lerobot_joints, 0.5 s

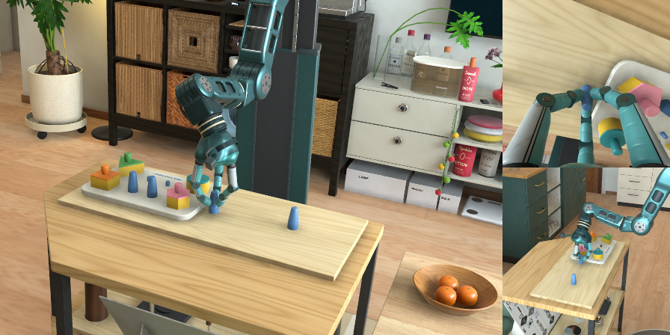R joints 19 14 90 39 -95 104, 472 -86 50, 1 0 -100, -45 -89 -1, 13, tips 0 -13 151, 14 8 152, -13 8 151. Torso joints 702. Base. Camera 1721 159 647, -92 -12 -38, -16 98 7
{"j1.pos": 18.8, "j2.pos": 13.9, "j3.pos": 89.7, "j4.pos": 38.6, "j5.pos": -95.0, "j6.pos": 103.8, "grip.pos": 9, "thumb_x.pos": 0.0, "thumb_y.pos": -13.3, "thumb_z.pos": 151.3, "index_x.pos": 13.6, "index_y.pos": 7.9, "index_z.pos": 151.9, "middle_x.pos": -13.0, "middle_y.pos": 7.5, "middle_z.pos": 151.5, "t1.pos": 702.2, "forward.pos": 0.0, "left.pos": 0.0, "turn_left.pos": 0.0}

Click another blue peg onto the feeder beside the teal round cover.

{"j1.pos": 24.6, "j2.pos": 4.0, "j3.pos": 110.8, "j4.pos": 41.8, "j5.pos": -92.2, "j6.pos": 104.0, "grip.pos": 18, "thumb_x.pos": 0.0, "thumb_y.pos": 14.7, "thumb_z.pos": 132.3, "index_x.pos": -22.4, "index_y.pos": -13.1, "index_z.pos": 119.9, "middle_x.pos": 22.7, "middle_y.pos": -12.7, "middle_z.pos": 119.8, "t1.pos": 702.2, "forward.pos": -0.1, "left.pos": 0.0, "turn_left.pos": 0.0}
